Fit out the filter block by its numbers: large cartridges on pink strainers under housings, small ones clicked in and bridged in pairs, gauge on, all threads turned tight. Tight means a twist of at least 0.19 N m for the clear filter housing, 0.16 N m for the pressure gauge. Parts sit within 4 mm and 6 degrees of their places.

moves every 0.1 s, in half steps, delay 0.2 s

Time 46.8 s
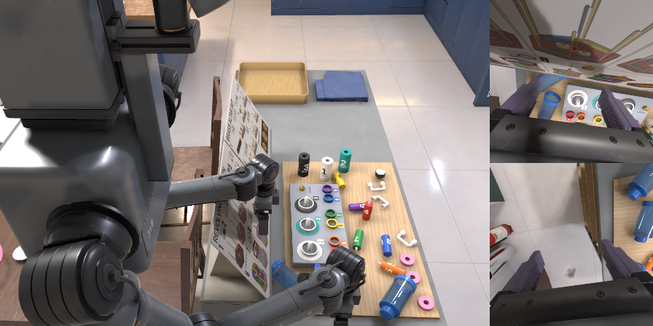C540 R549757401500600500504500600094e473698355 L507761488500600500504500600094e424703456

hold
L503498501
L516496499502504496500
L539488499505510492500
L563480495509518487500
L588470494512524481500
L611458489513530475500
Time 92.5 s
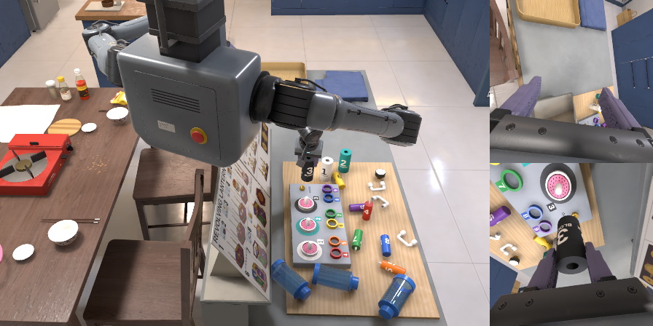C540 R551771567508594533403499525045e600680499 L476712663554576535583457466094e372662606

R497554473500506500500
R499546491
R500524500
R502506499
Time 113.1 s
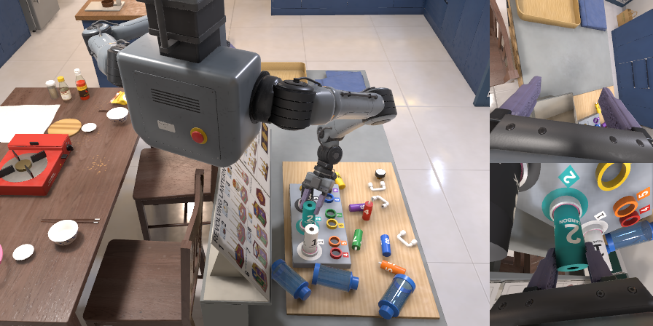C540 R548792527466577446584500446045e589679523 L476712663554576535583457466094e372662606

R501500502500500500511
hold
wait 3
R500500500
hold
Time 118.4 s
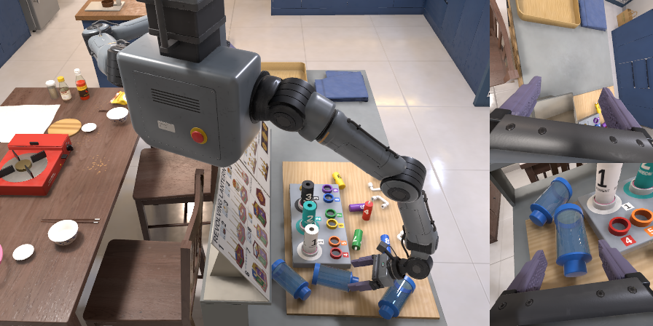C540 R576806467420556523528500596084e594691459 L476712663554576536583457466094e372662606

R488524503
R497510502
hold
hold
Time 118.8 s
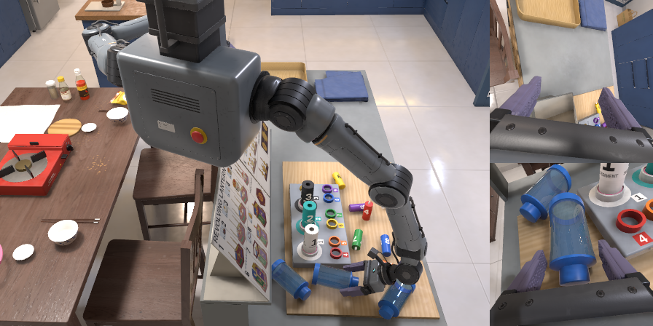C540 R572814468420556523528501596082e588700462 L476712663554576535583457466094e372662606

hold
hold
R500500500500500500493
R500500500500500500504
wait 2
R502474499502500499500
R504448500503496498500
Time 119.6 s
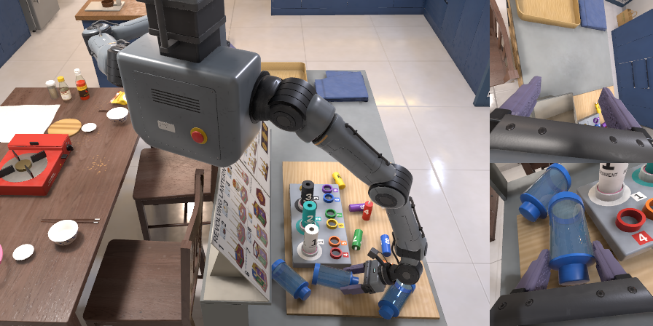C540 R572814468421556523528501596067e588700462 L476712663554576535583457466094e372662606

R517436501515486493500
R521438508527474490500
R520444513540458484500
R519452519548446479500
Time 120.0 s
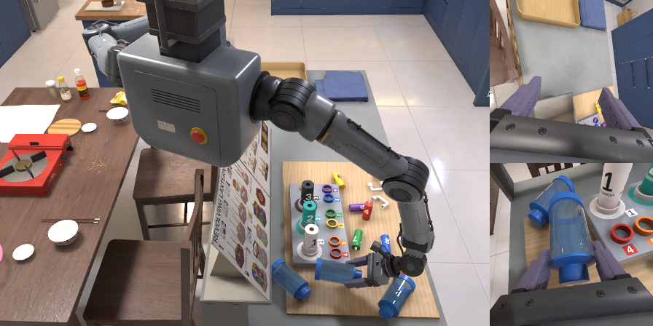C540 R574803469421558521520492598067e594689456 L476712663554576535583457466094e372662606

R517462523553440478500
R513470525555438482500
R513472527556436484500
R513474532554434485500
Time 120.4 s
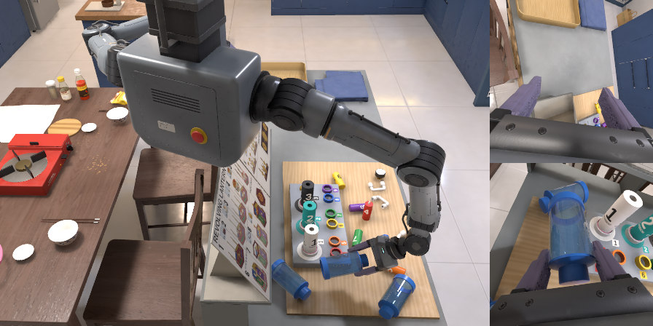C540 R578794473424564511477457587067e600676455 L476712663554576535583457466094e372662606

R509476537552432486500
R504476540552432488500e513480518
R501476539550430492500
R501474542548428493500
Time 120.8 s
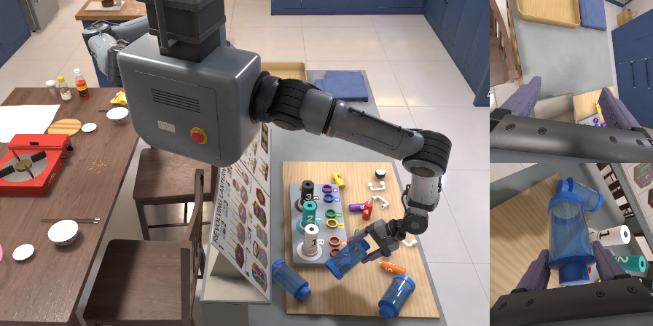C540 R581788480429570501436435541067e603670457 L476712663554576536583457466094e372662606

R496474543547428496500
R494472546547428499500
R493470549545426500500
R493470552544426503500
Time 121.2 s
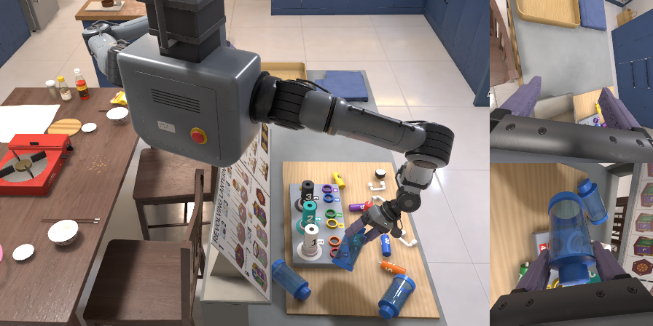C540 R580783489434575491428434478067e605666461 L476712663554576535583457466094e372662606

R489468554543424504500
R489466557540424508500
R487462562539424509500e508494550
R483458567538422511500e506492555
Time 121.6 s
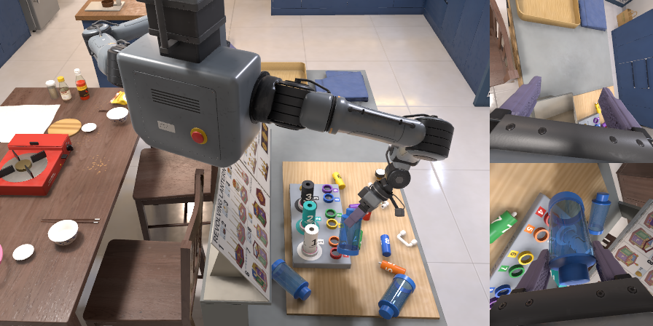C540 R578776501442579480458450424067e606665466 L476712663554576535583457466094e372662606

R481454574536422513500e505494563
R476452582533424515500e503488579
R470448590528430515500e500470597
R466446592524436516500e494454610
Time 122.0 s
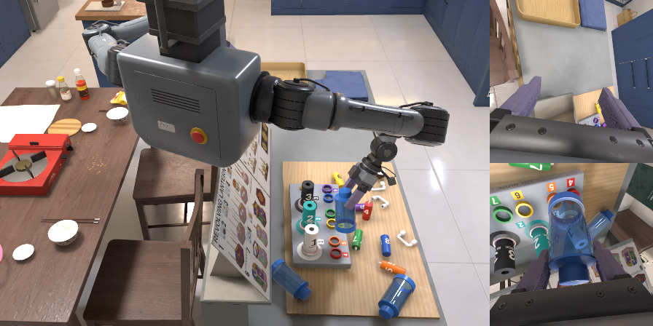C540 R574767516449581470515474404067e607664478 L476712663554576535583457466094e372662606

R461446591520448513500e487450603
R454448588514460510500e478458597
R442452584510470508500e475472587
R434464579506480506500e470486580
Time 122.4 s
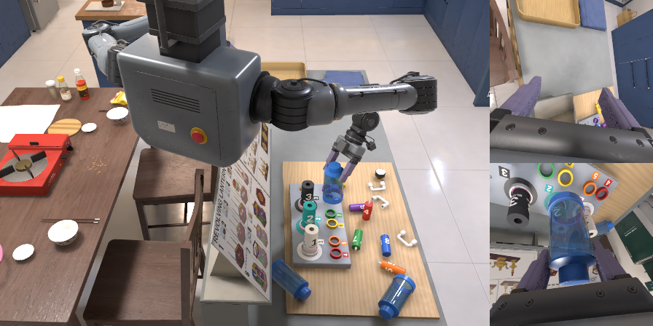C540 R566755536456582463557494418067e606655500 L476712663554576536583457466094e372662606

R436496567503490505500
R443530552
R463546528
R485542510
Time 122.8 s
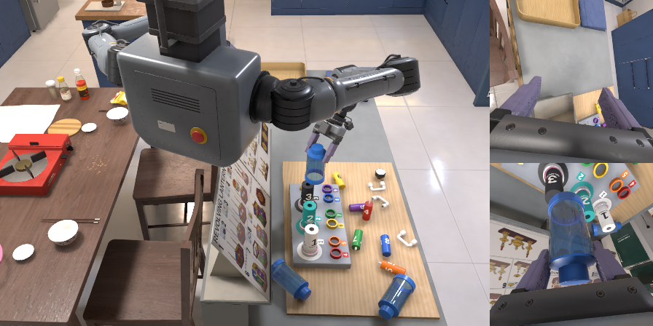C540 R553751553458582461568500426067e599652518 L476712663554576536583457466094e372662606

R498526501
hold
hold
hold
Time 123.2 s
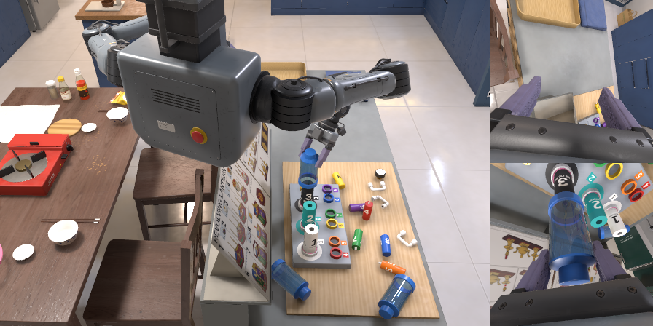C540 R549758555457582461567500426067e595658524 L476712663554576535583457466094e372662606

hold
R500520500
R501542502502500499500
R500560500
R502570499
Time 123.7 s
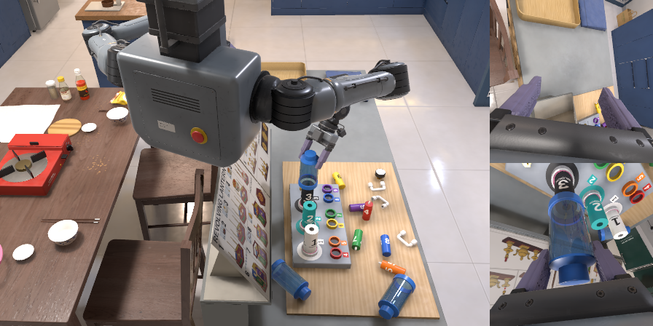C540 R550761555458582461567500426067e595659524 L476712663554576535583457466094e372662606

R500574500
R501570502
R501558502
R500544500
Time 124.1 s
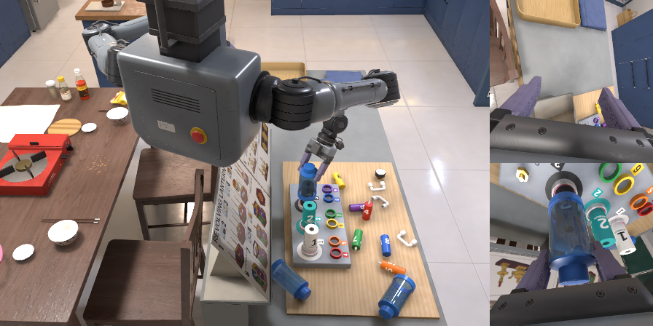C540 R550777555458582461567500426067e591667527 L476712663554576535583457466094e372662606

R500528500
R500518500500502500500
R501508502500512500500
R500506500502526499500
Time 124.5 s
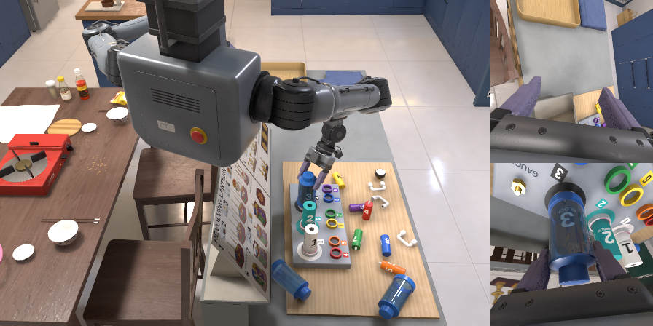C540 R550785555458582462567500426067e587674530 L476712663554576535583457466094e372662606

R498506501502532499500
R498500501500532500500
R499498503500532500500e525500461
R499498503500530500500
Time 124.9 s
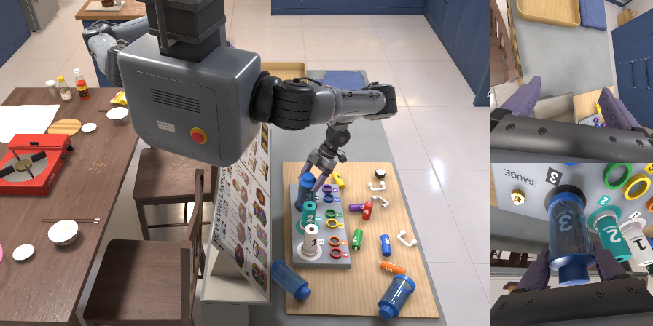C540 R550787555451582470552500415067e590676524 L476712663554576535583457466094e372662606

R499498503500518500500
hold
R501498502500502500500
hold
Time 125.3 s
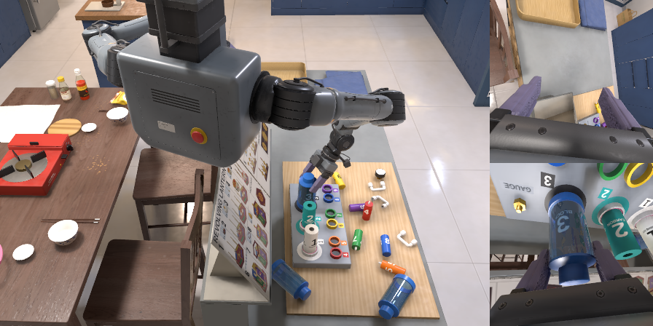C540 R549787555447582479537500407067e594676517 L476712663554576535583457466094e372662606

R499500503500500500511
hold
hold
hold
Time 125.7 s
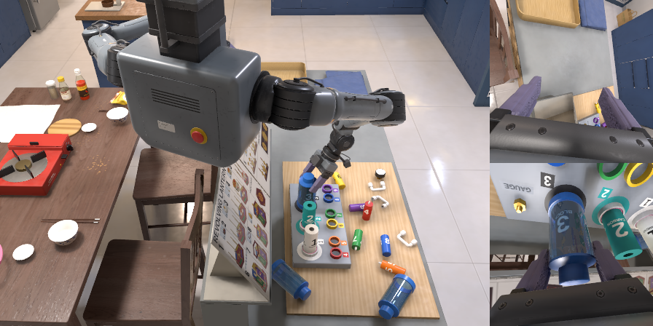C540 R549787555447582479537500407067e594676516 L476712663554576535583457466094e372662606

hold
hold
R502500499
hold
hold
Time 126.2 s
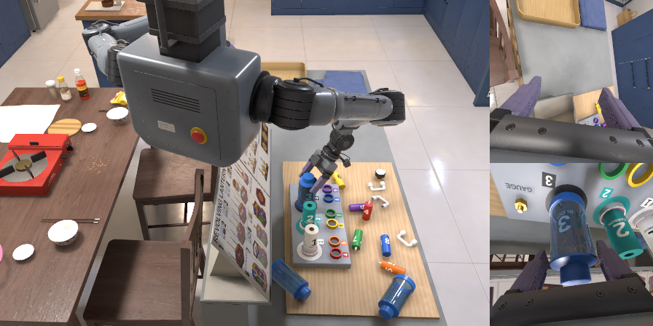C540 R549787556447582479537500407078e594676517 L476712663554576535583457466094e372662606

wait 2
R507476503
R513452506
R518448505507492496500
R515456505514484491478
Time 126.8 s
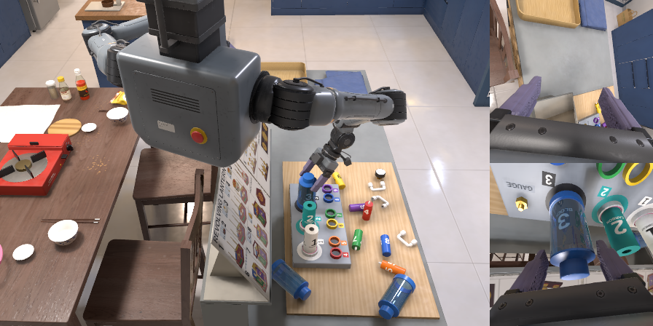C540 R550783556447582479537500407078e595675516 L476712663554576535583457466094e372662606

R509464504522472486500
R504470502529462482500
R496472498531456478500
R491472496531452474500
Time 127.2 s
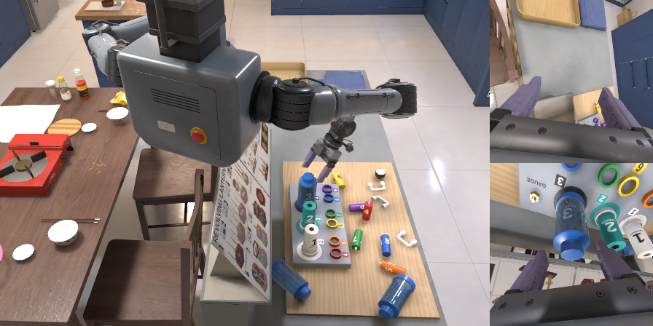C540 R553774557457589483551508415078e599667513 L476712663554576535583457466094e372662606

R490472495530448472500e504462507
R488474496525448472500e497468518
R491482496521452473500
R493496497514458474500
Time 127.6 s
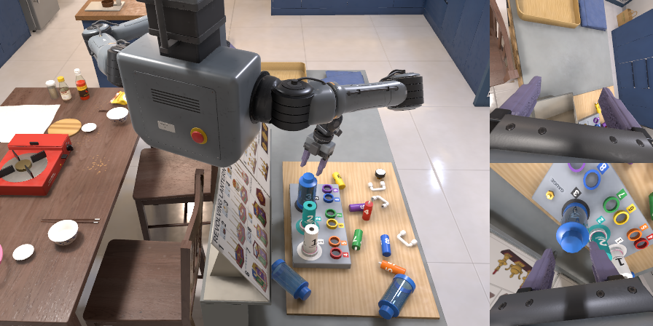C540 R551768556481598492581512442056e601660511 L476712663554576535583457466094e372662606

R496512498509468480500
R497522499504482488500
R500518500501492494500
hold
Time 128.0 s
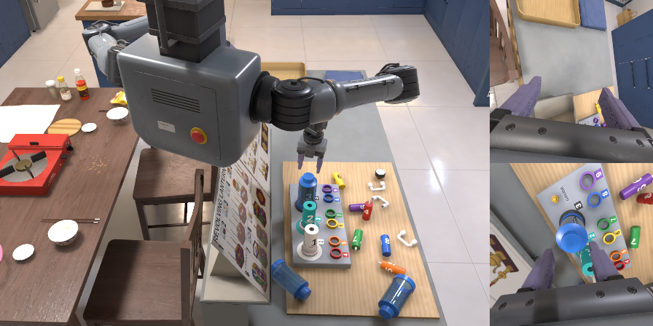C540 R550768556499600499595501468056e599657517 L476712663554576535583457466094e372662606

hold
hold
R500520500
R500542500501502502500
R499546498
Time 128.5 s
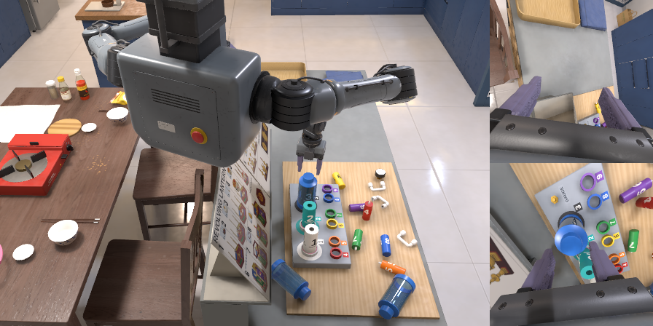C540 R550770556500600500595500470056e598659518 L476712663554576535583457466094e372662606

R500536500500500500479
R499522503
hold
hold
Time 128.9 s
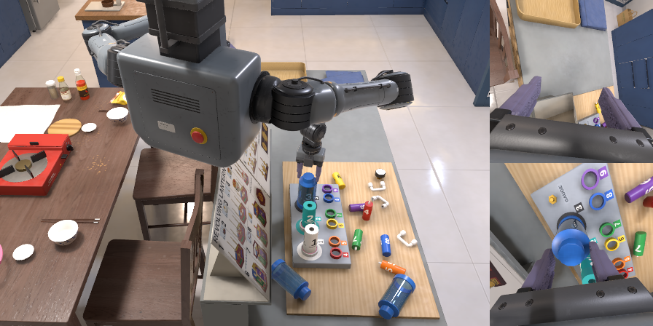C540 R550778556500600500595500470056e597664519 L476712663554576535583457466094e372662606

hold
hold
R500500500
R500500500501500502494
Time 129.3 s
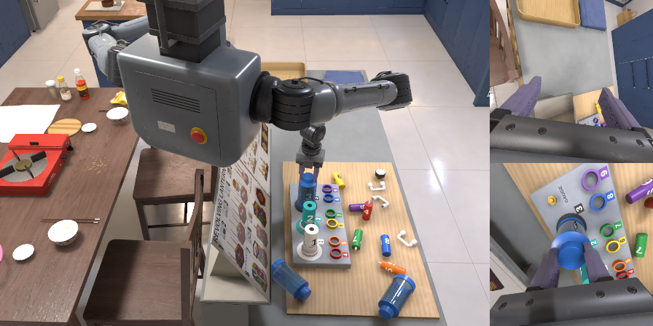C540 R550779556500600500595500470040e597665519 L476712663554576535583457466094e372662606

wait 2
R500500500501534502500
R500502500501570502500e502512489
R500502500500592500500
R498502501500602500500
R498502501500608500500
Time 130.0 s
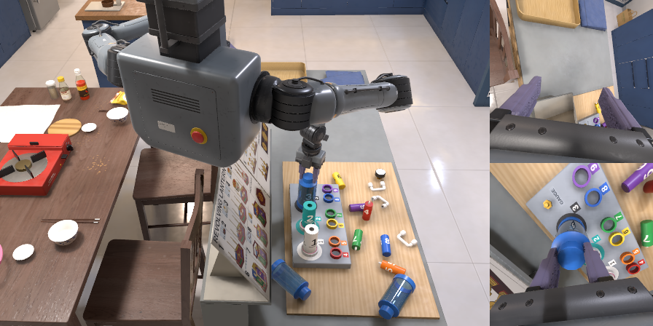C540 R550779556500600500584500446040e597666518 L476712663554576535583457466094e372662606

R498502501500608500500e502518485
R498502501501608502500
R498502501501608502500
R498502501500608500500e501518487
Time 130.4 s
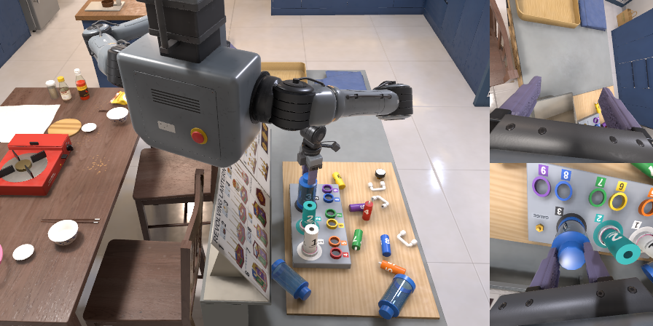C540 R551779556500600500521500402040e598670515 L476712663554576535583457466094e372662606

R497502502500610500500
R498502504501610502500
R498502504501608502500
R498502504501608502500e498514489
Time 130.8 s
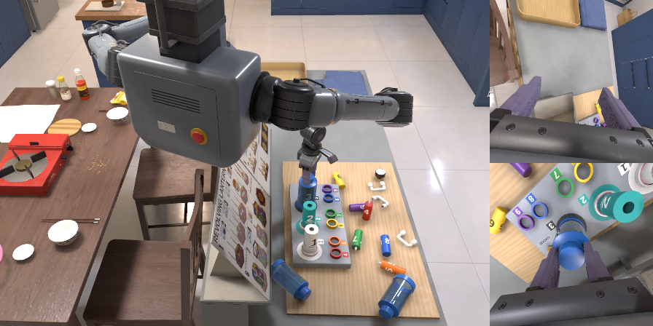C540 R550780555500600500442500418040e598675511 L476712663554576535583457466094e372662606

R498502504501608502500
R498502504501608502500
R499502506501606502500
R500500504501598502500e497510492
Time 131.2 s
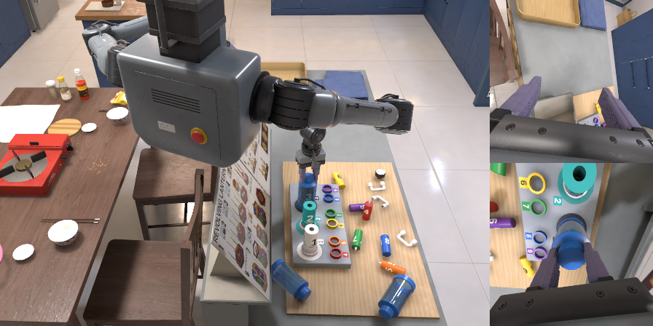C540 R550780555500600500401500486040e597678509 L476712663554576535583457466094e372662606

R500500504501582502500
R500500504501548502500
hold
hold
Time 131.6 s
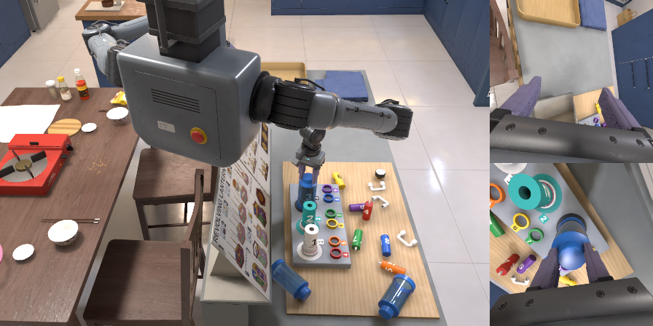C540 R550780555500600500417500555040e597681507 L476712663554576535583457466094e372662606

hold
R500500504502500499510
hold
hold
hold
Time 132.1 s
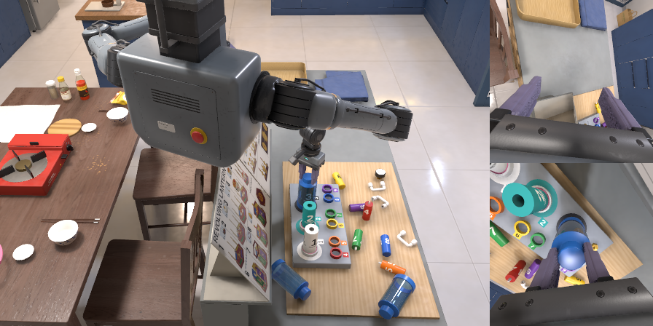C540 R550780555500600500421500561040e597682506 L476712663554576535583457466094e372662606

hold
hold
R500500500500482500500
R500500500500450500500
R500500500500420500500
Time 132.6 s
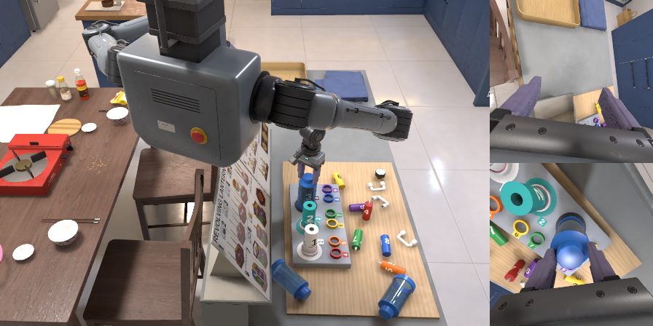C540 R550780556500600500421500561050e597682507 L476712663554576535583457466094e372662606

R500500500500402500500
R500500500500394500500e503482512
R500498500500392500500
R500498500500394500500
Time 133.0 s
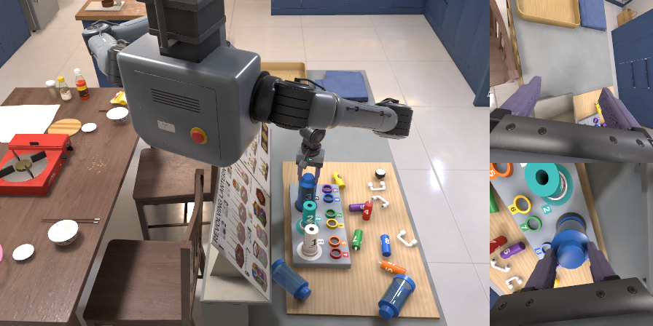C540 R550780556500600500401500512050e597680508 L476712663554576535583457466094e372662606

R500500500500392500500e502480515
R500500500500392500500
R501500502500392500500
R500500500500392500500e500480514
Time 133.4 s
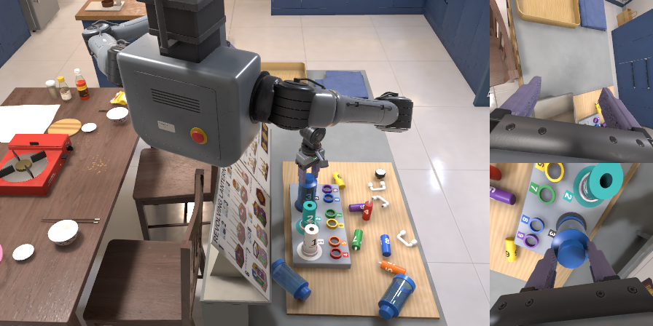C540 R550780556500600500424500435050e598676510 L476712663554576535583457466094e372662606

R500500500502394499500
R500500500502392499500
R501502497500392500500
R500500500500394500500e497476521
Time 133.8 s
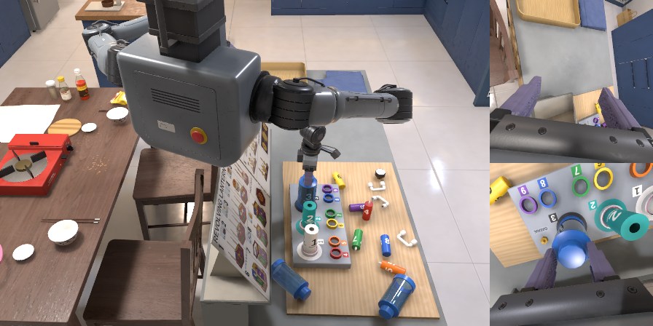C540 R550780556500600501494501400050e598672513 L476712663554576536583457466094e372662606

R501498502500392500500
R501498502500392500500
R499500498500392500500
R499500498502392499500
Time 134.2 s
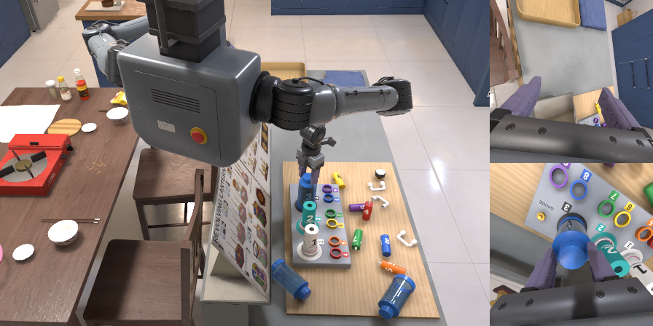C540 R550780556500600500569501428050e597667517 L476712663554576535583457466094e372662606

R500500500502392499500
R500500500500394500500e496490509
R500500500500394500500
R500500500500392500500e502500499
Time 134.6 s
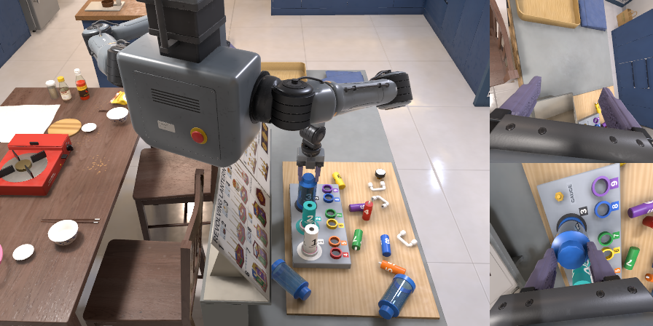C540 R550780556500600501600500502050e596664520 L476712663554576535583457466094e372662606

R500500500500392500500
R499500498500392500500e502502496
R499500503500392500500
R500502500500398500485e502502496
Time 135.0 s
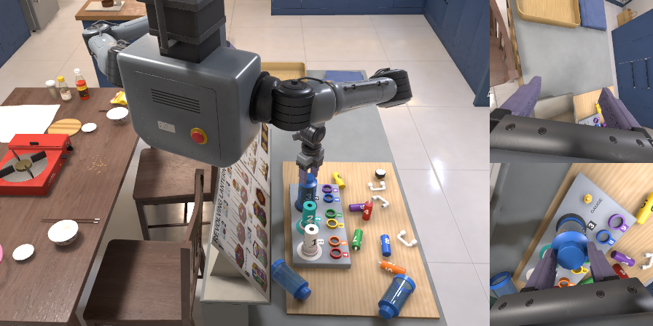C540 R550780556500600500568500574050e596663521 L476712663554576535583457466094e372662606

R500500500500410500500
Re502502496
R501500502500520500500
R500500500500572500500
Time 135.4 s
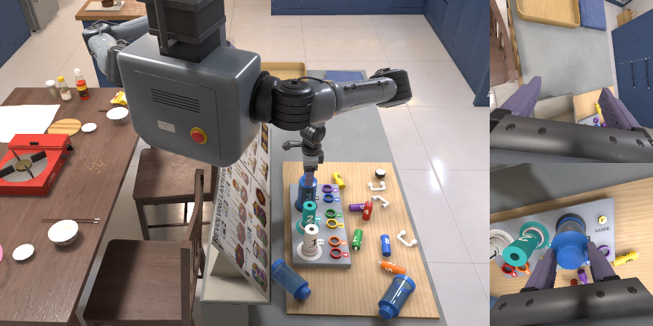C540 R550780556500600500498500600050e596663521 L476712663554576535583457466094e372662606

R499500503500598500500
R499500503500606500500
R499500503500608500494
R499500503500608500500e503516486
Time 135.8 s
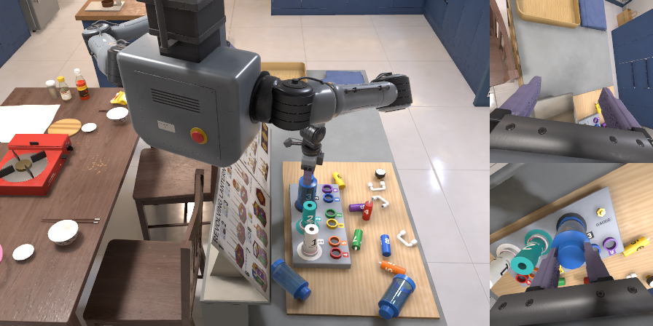C540 R550780556500600500538500593040e597666518 L476712663554576535583457466094e372662606

R499500503500608500500
R499500503500608500500
R499500503500606500500
R499500503502608499500
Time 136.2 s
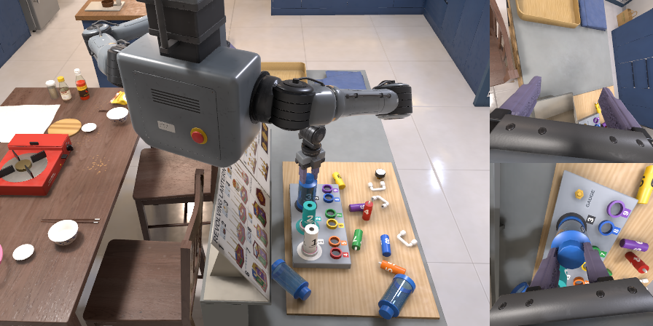C540 R550780556500600500594500535040e597671515 L476712663554576535583457466094e372662606

R499500503502608499500e501514487
R499500503500608500500
R499500503500608500500
R499500503500608500500
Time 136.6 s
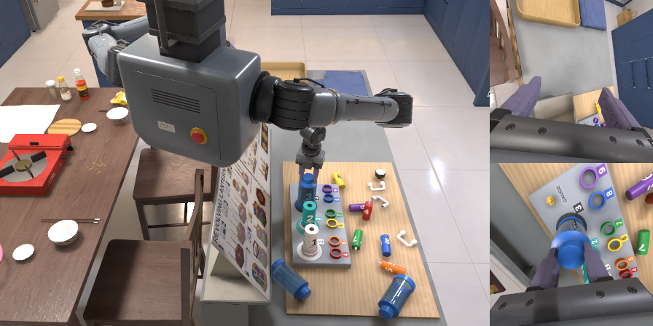C540 R550780556500600500590500456040e598675511 L476712663554576535583457466094e372662606

R499500503500608500500e498510494
R499500503500606500500
R499500503500608500500e498510494
R499500503500608500500
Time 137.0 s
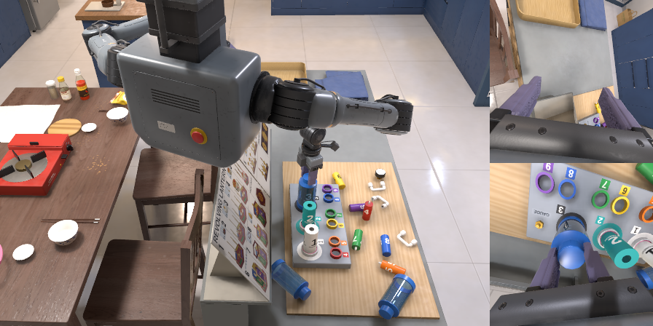C540 R550780556500600500529500404040e597678509 L476712663554576535583457466094e372662606

R499500503500608500500
R499500503500608500500
R499500503501608502500e496512490
R499500503501608502500
